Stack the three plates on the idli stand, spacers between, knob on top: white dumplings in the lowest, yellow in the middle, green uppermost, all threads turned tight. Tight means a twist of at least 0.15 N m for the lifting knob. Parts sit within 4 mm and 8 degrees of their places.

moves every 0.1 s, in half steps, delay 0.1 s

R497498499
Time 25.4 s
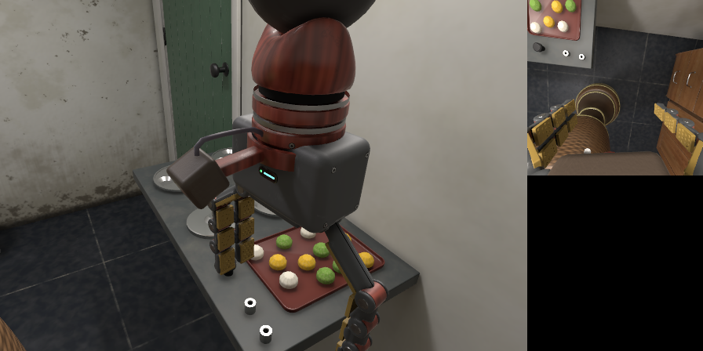C530 R507570305500600501567501426132e425437290

B502503500
B506511500
B513522500
B519532500
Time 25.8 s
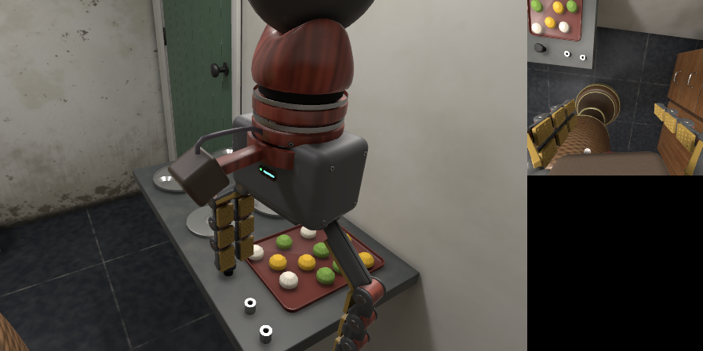C530 R506570309500600501567501426132e424437295

B525541500
B529549500
B532555500
R498496497 B534558500
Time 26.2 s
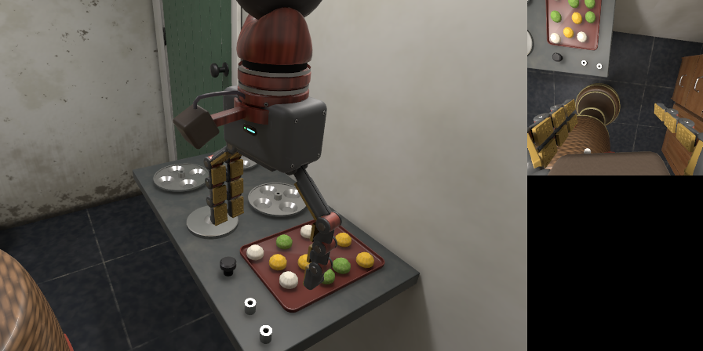C530 R502570332500600501567501426132e419437317

B534558500
B533556500
B531552500
B528546500
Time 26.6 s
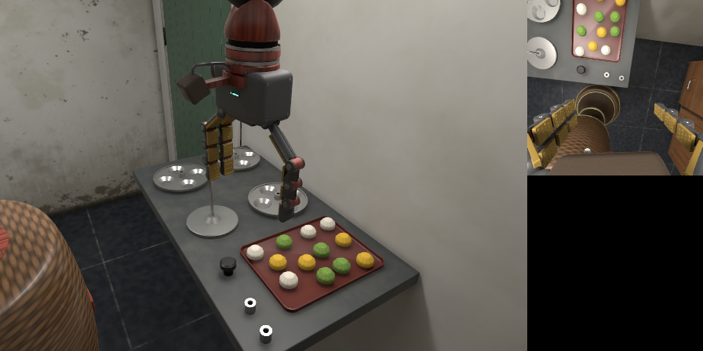C530 R496570356500600501567501426132e415437337

B523539500
B517529500
B510518500
hold
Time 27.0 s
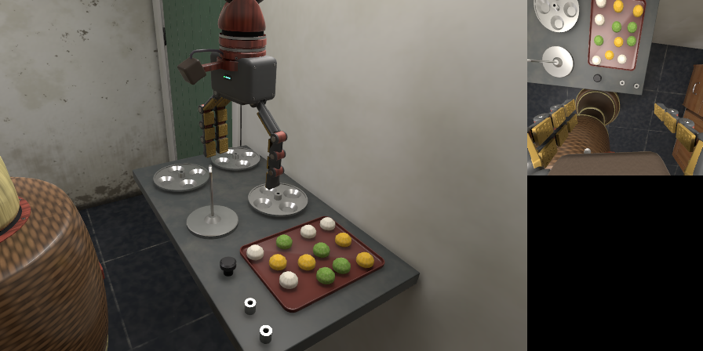C530 R493570374500600500567500426132e411437357

hold
hold
hold
hold
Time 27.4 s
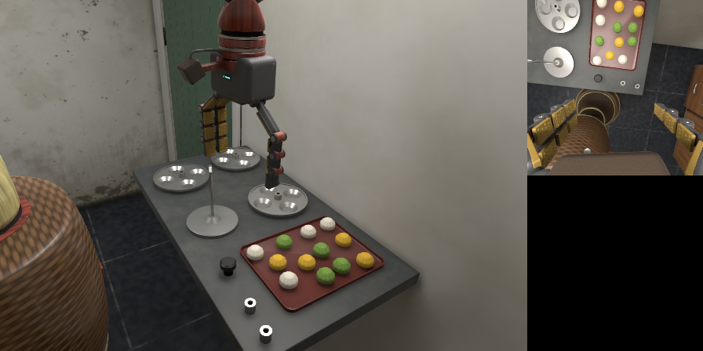C530 R493570373500600501567501426132e411437358

hold
hold
hold
hold
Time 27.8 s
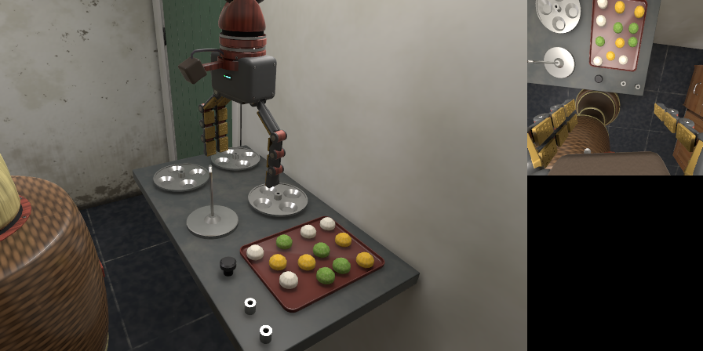C530 R493570373500600501567501426132e411437358

hold
R499500503
R503510522
R507524543497498499460
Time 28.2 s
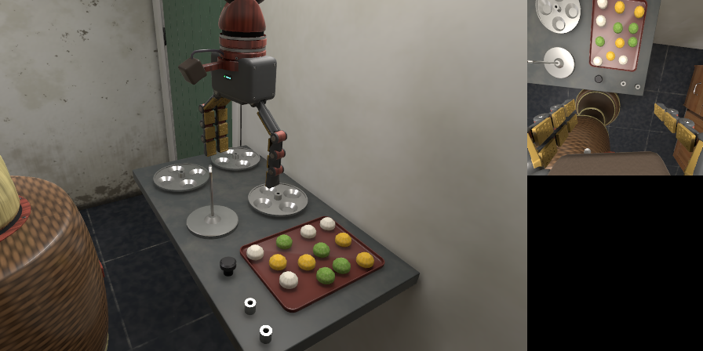C530 R493571374500600501567501426132e411437358

R514540568497492499460
R519550586500484500460
R521556596502478499500
R521558599503478498500
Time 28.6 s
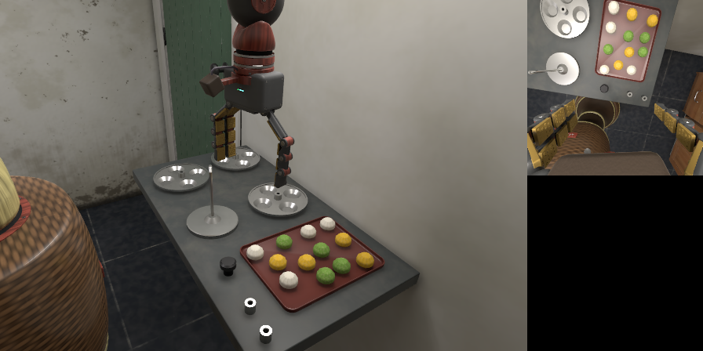C530 R497582392499600499574500433130e424442366

R520556598503478498460
R519556596503478498460
R520556598503478501460
R521558596503478501460
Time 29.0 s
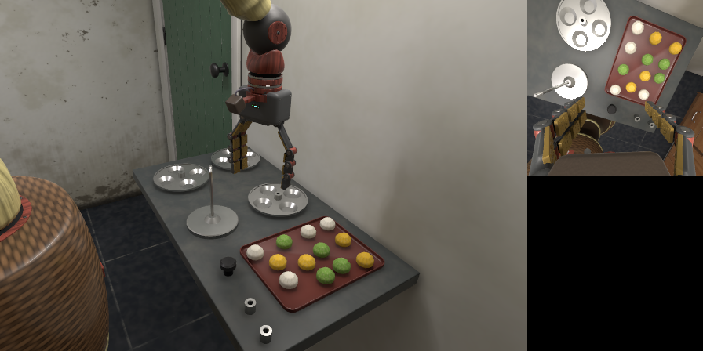C530 R502594412499600499583500445098e436451379

R522556598503478498460
R521556596503478498460
R520556598503478498460
R521558596502478499468
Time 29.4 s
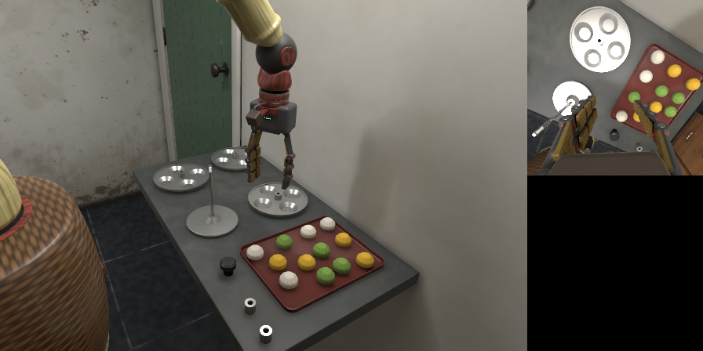C530 R506605430499600499590500457065e443459389

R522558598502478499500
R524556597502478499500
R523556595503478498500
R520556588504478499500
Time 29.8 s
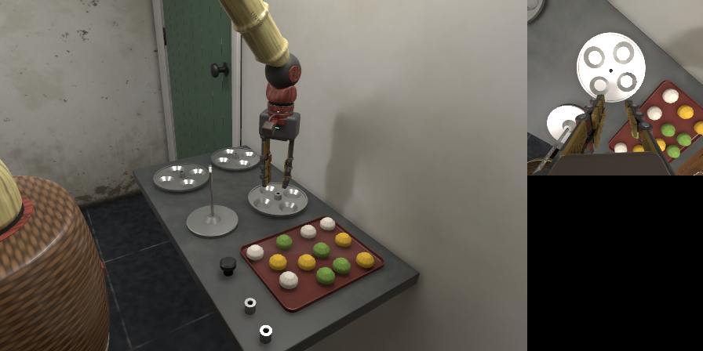C530 R511618450499600498596500471038e451473403

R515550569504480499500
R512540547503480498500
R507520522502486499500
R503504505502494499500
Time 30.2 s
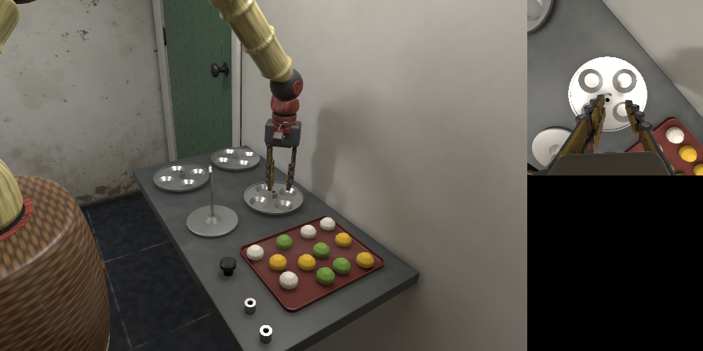C530 R514629464500600499599500486038e456487414

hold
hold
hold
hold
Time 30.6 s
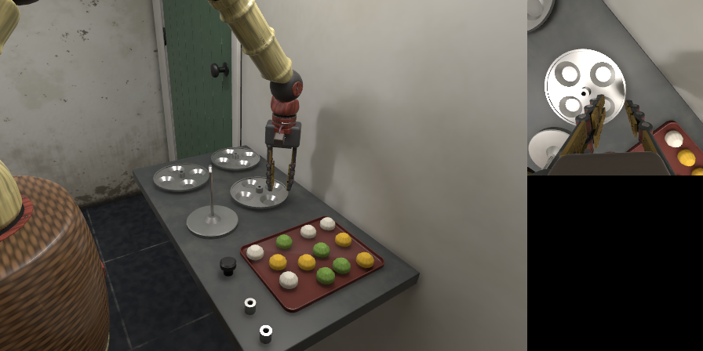C530 R514629464500600500599500487038e456486414

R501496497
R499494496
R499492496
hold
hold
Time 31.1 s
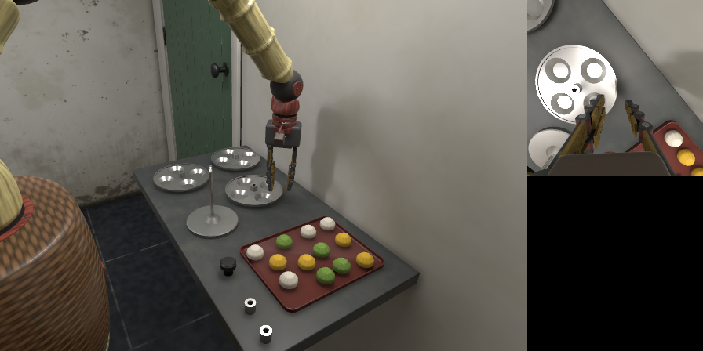C530 R514629464500600500599500487038e456486413

hold
R479500509500484500500
R457500522500468500500
R433500533500460500500
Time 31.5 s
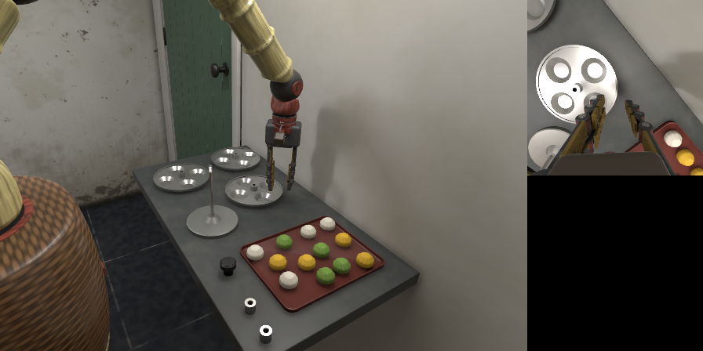C530 R511629465500600500600500494038e454486415

R425500538500460500500
R429500533501460502500
R447502526501462502500
R472514512501476502500
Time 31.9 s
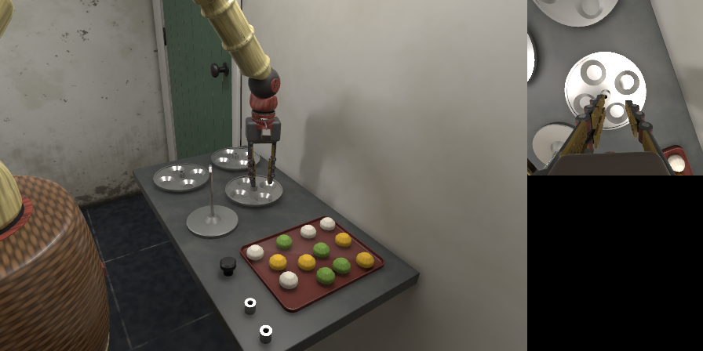C530 R497629473500600500597500523038e447484419

R492526503
R501528497
R501520497500500500474
R499508498
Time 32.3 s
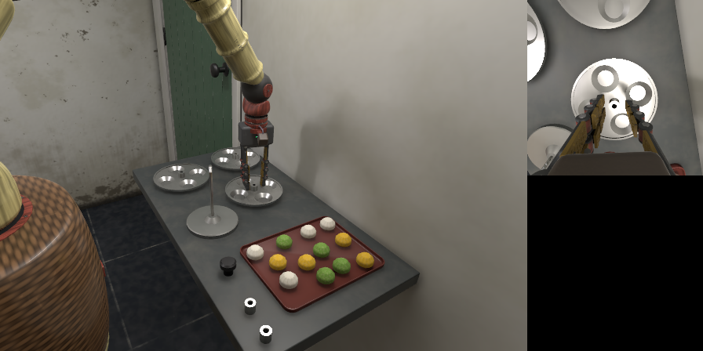C530 R495634474500600500596500530038e447487421

R499500498
hold
hold
R501498497
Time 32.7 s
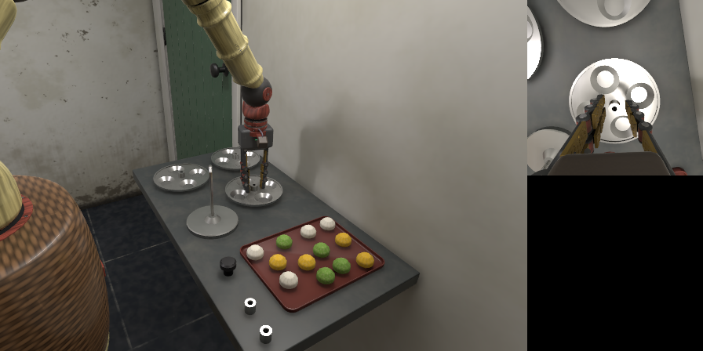C530 R495636474500600500595500530032e448488421

hold
hold
hold
R501476497
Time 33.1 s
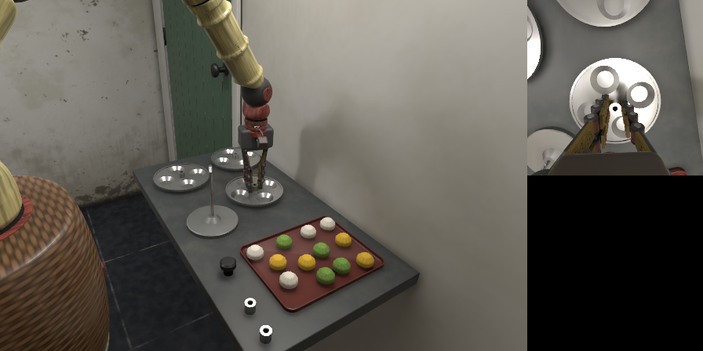C530 R495636474500600500596500530020e448488421

R499452496
R497424492502500499490
R490412485
R487402477
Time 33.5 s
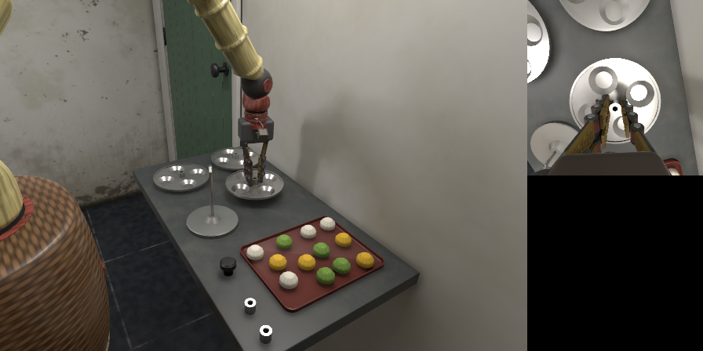C530 R495626473501600500595499530020e444478417

R484402472498502501500
R482402469
R482404469
R482406469
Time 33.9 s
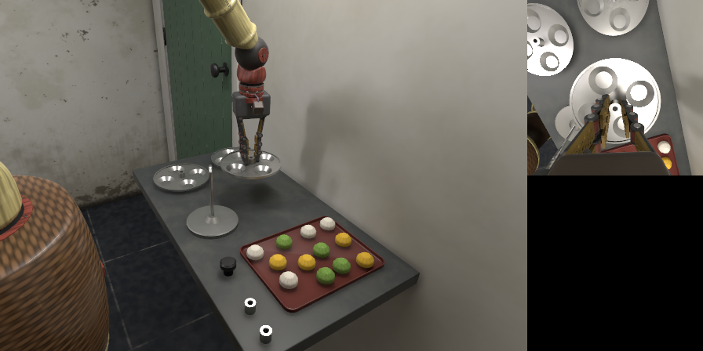C530 R491606468501600500596499529020e436465408

R484412472
R486426476
R491446482
R495470489
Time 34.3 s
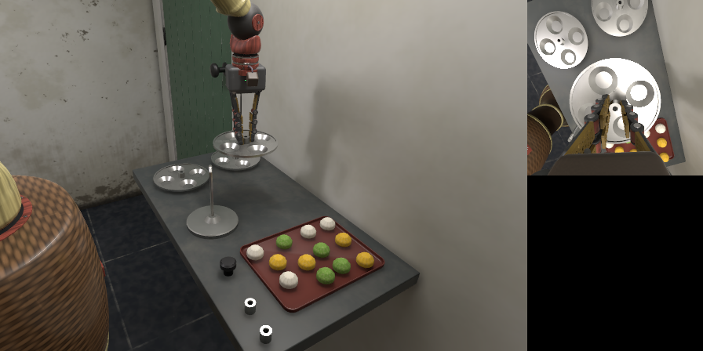C530 R488591464501600500596499529020e431457402

hold
hold
hold
R487496477
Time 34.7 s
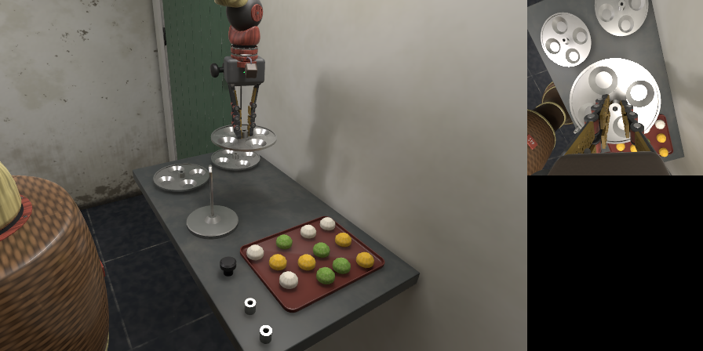C530 R488588463500600500596500529020e430455400

R473496456
R459496439
R455496434
R455498429
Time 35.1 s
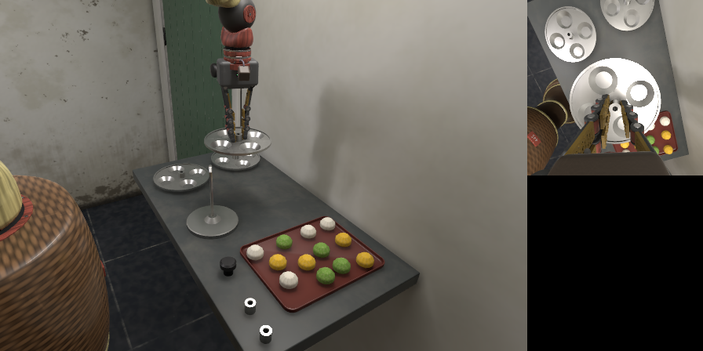C530 R483588456500600500596500529020e426452395

R456502431
R458502437
R462504444
R471504457
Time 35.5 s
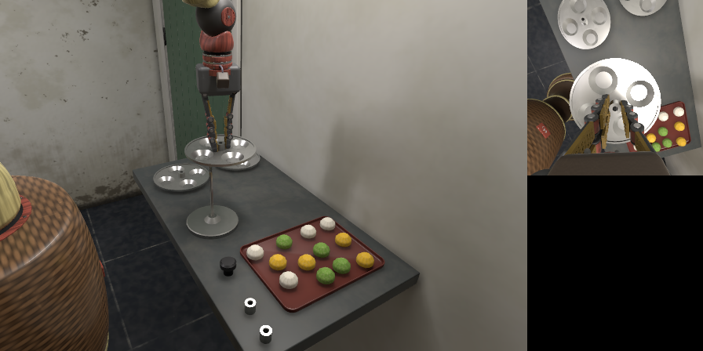C530 R474589442500600500596499529020e420447387

R482506469
R492510484
R498514494
R501516497
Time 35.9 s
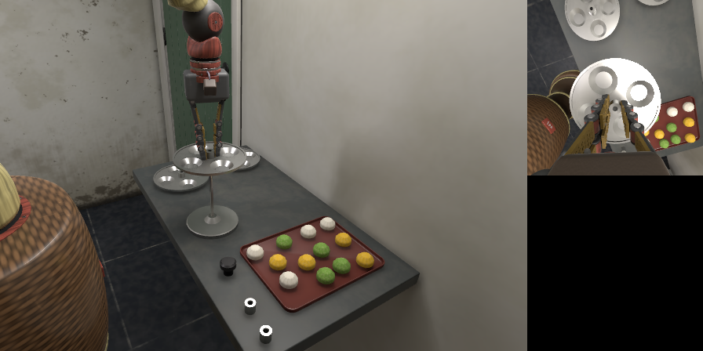C530 R469592435500600500596500529020e418446385

R501518497
R499534498
R499554498
R500576500
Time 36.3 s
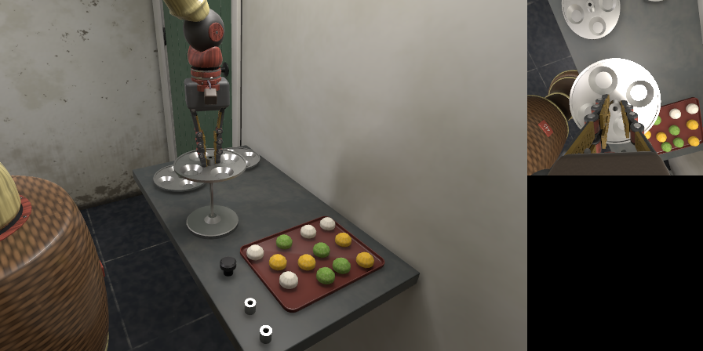C530 R469597435500600500596500529020e420448387

R500586500
R498592501503500501500
R498588501
R498580501
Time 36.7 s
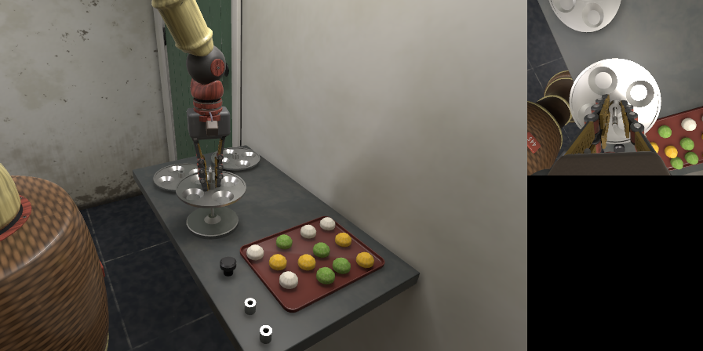C530 R469617435499600500596501529020e431460397

R498566501
R498540501
R498516501502500499514
R498500501
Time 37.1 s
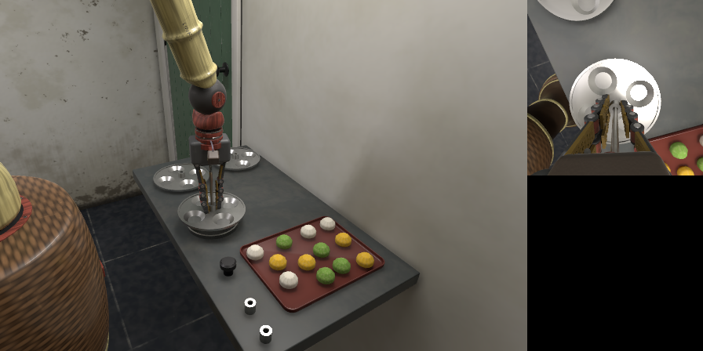C530 R469630435500600500596500529020e435467402

R498498501
hold
hold
hold
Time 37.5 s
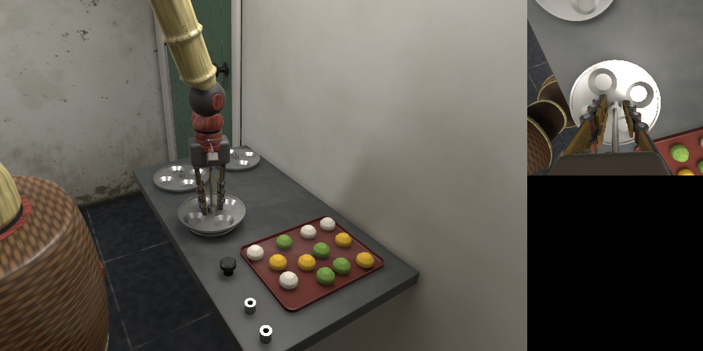C530 R469630436500600500596500529034e435467402

hold
hold
hold
R502480489
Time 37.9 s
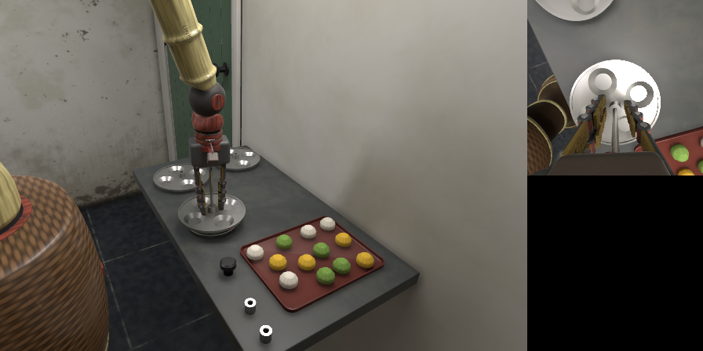C530 R469630436500600500596500529034e435467402

R508466476500500500514
R516466448
R525480426
R546494426498506501500
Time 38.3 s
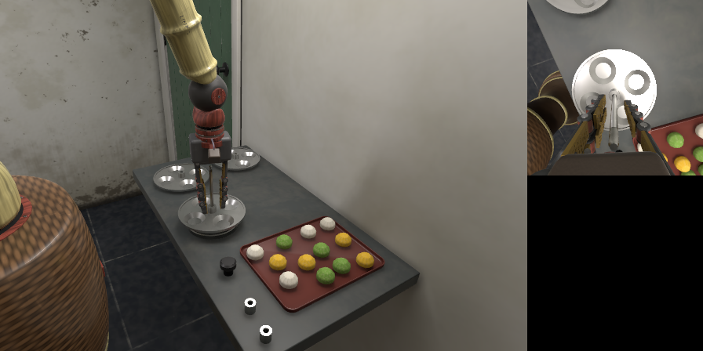C530 R471625429500600500596500529034e434463397

R566504437498510501500
R579512445498510501500
R580514444499510498500
R575512443499512498500
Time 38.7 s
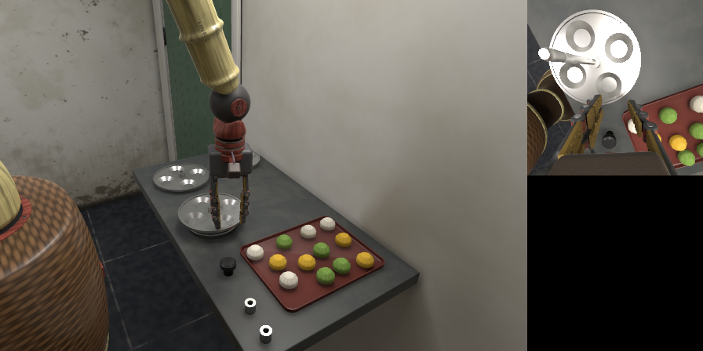C530 R485627416499600500597501523048e442464390

R565510442499512498500
R551508451499512498500
R538506463499510498500
R520502479499506498500
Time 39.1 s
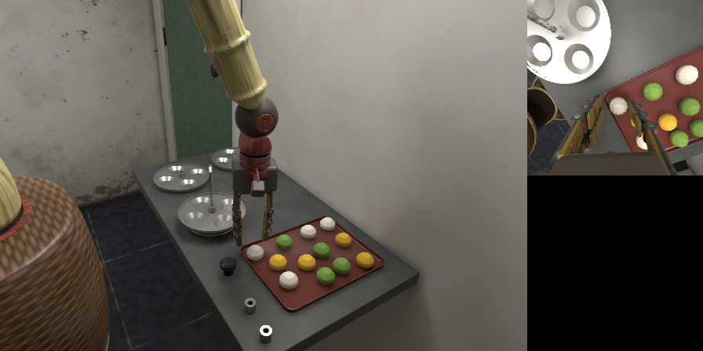C530 R498629404499600501599501514048e452468383

hold
hold
hold
hold
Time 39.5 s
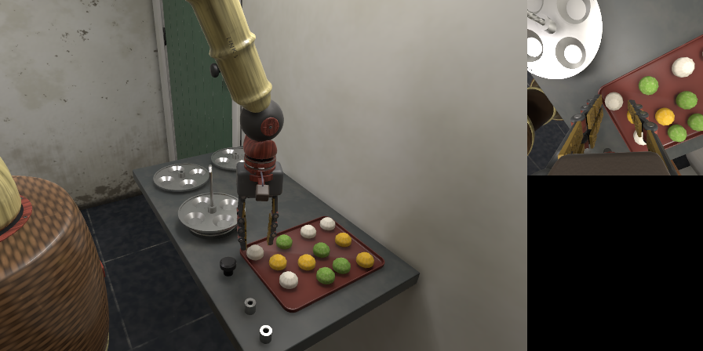C530 R499630403499600500599501513048e452469382

hold
R497496499
R496496501
hold
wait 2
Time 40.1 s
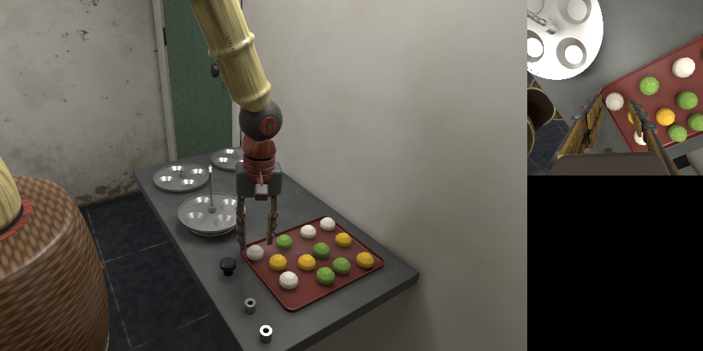C530 R499630404500600500599500513048e452468382

R498514497
R497528495
R495532496
R499522498502500499482
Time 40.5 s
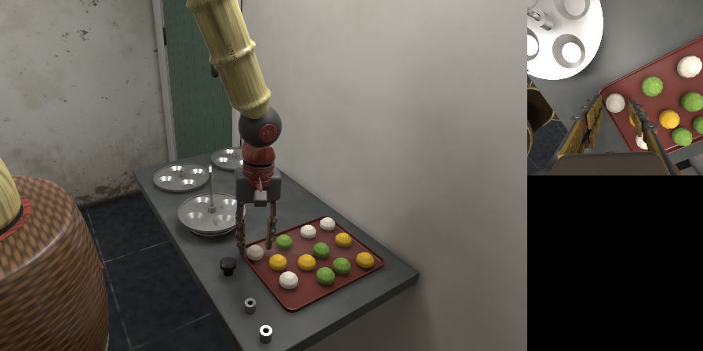C530 R499634403499600500599501513048e454471383

R499510498
R496502498
hold
R497498499
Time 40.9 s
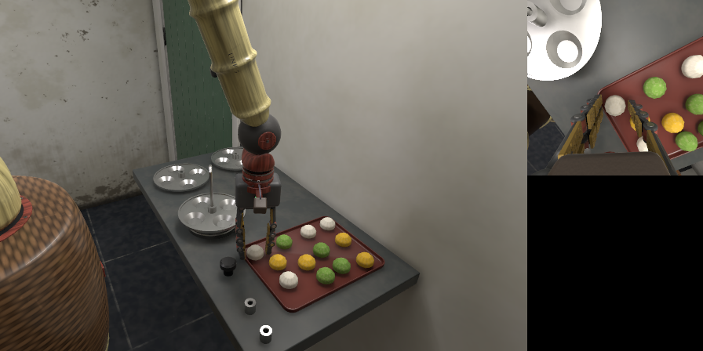C530 R499636403500600501599500513048e455473383

hold
hold
hold
hold
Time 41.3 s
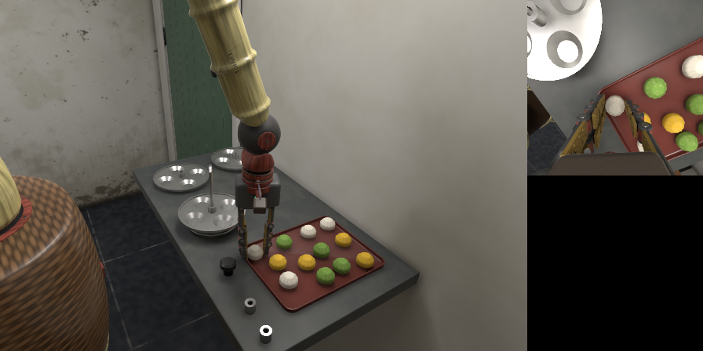C530 R499636403500600501599500513035e455473383

R499498498500500500492
hold
hold
R496472501
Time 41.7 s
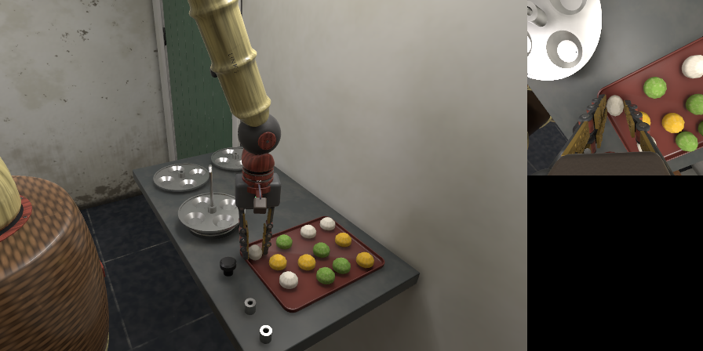C530 R499636403500600501599500513032e455473383

R490450507499500498506
R467440534
R437452561498500501508
R424460580
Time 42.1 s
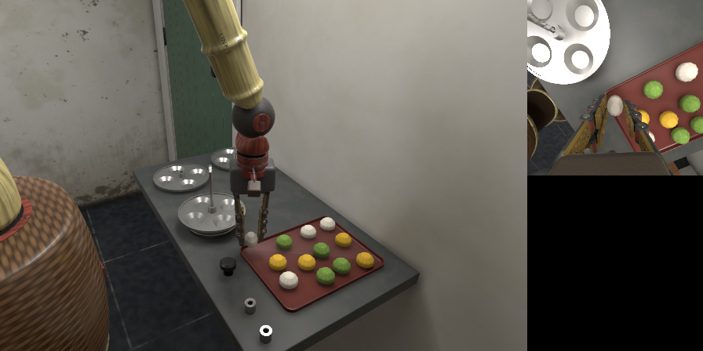C530 R494628407501600500599499513030e450467383

R423470583
R433490572
R446510556
R470524530
